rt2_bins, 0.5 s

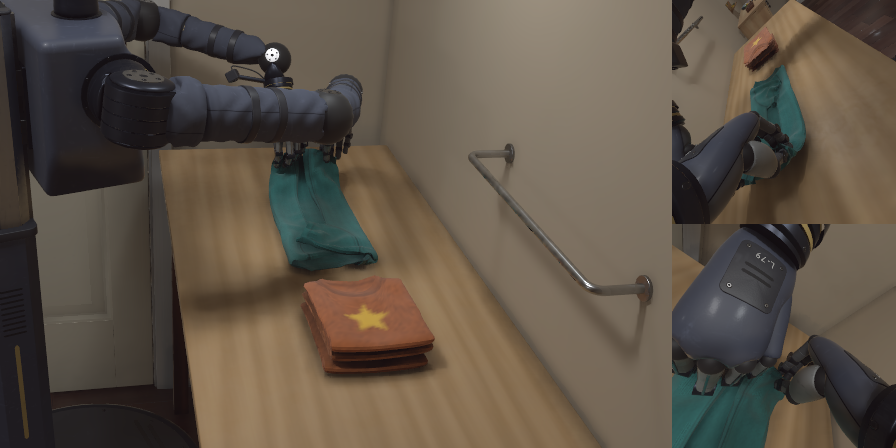R 626 113 85, 2 5 -100, 44 90 6, 0, tips 15 37 124, 21 52 126, 4 52 126, -12 47 122, -28 49 109. L 518 139 79, 1 4 -100, 17 98 4, 0, tips 12 -49 119, 22 -57 125, 3 -60 126, -13 -52 122, -28 -53 109. Camera -372 -1442 864, 49 74 -46, 85 -52 7

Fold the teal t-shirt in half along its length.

0 119 101 160 138 124 127 255 128 128 128 128 128 128 128 128 128 128 128 128 128 128 128 120 103 157 141 124 128 255 128 128 128 128 128 128 128 128 128 128 128 128 128 128 128
